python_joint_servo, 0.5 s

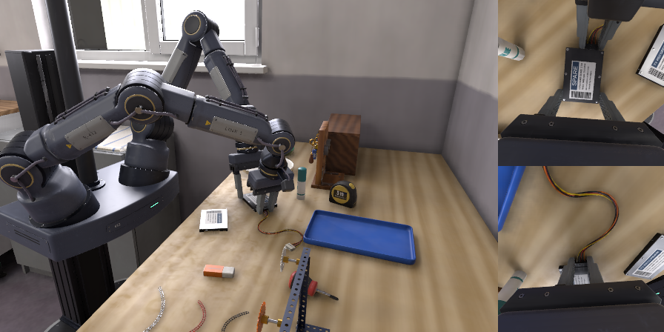R joints -30 71 3 50 -6 75 -109, 517 136 15, -22 15 -96, -58 -82 0, 23. L joints -1 24 -5 118 -19 26 155, 440 206 16, 21 -15 -97, -58 -81 0, 69. Torso joints 429. Camera 877 -599 451, -45 82 -36, 87 49 0
right.servo_j([-0.523, 1.248, 0.047, 0.872, -0.098, 1.309, -1.904])
right.gripper.move(0.023)
left.servo_j([-0.015, 0.424, -0.079, 2.056, -0.335, 0.456, 2.711])
left.gripper.move(0.069)
torso.move(0.429)

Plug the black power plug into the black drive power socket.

right.servo_j([-0.525, 1.245, 0.045, 0.877, -0.101, 1.304, -1.902])
right.gripper.move(0.034)
left.servo_j([-0.016, 0.423, -0.081, 2.057, -0.335, 0.459, 2.713])
left.gripper.move(0.084)
